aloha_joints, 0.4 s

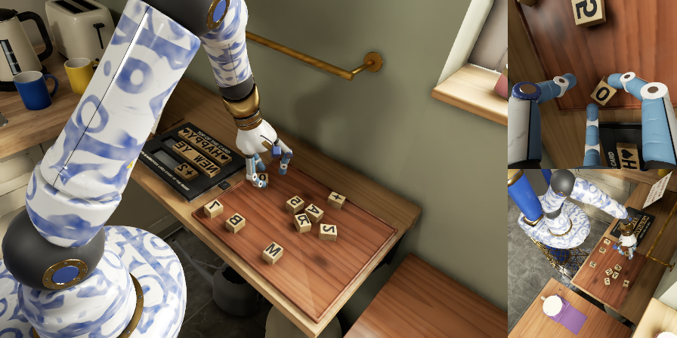R joints 13 32 34 114 -55 43 -75, 523 45 44, 23 -23 -94, -65 68 -33, 48, tips 0 -32 146, 27 16 146, -28 16 146. Torso joints 583. Base. Camera 20 -359 605, 57 51 -65, 69 -72 4
[0.233, 0.562, 0.594, 1.989, -0.967, 0.745, -1.316, 0.34, 0.000, -0.032, 0.146, 0.027, 0.016, 0.146, -0.028, 0.016, 0.146, 0.583, 0.000, 0.000, 0.000]

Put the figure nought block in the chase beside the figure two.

[0.228, 0.564, 0.590, 1.994, -0.974, 0.739, -1.305, 0.20, 0.000, -0.025, 0.146, 0.021, 0.012, 0.146, -0.021, 0.012, 0.146, 0.583, 0.000, 0.000, 0.000]
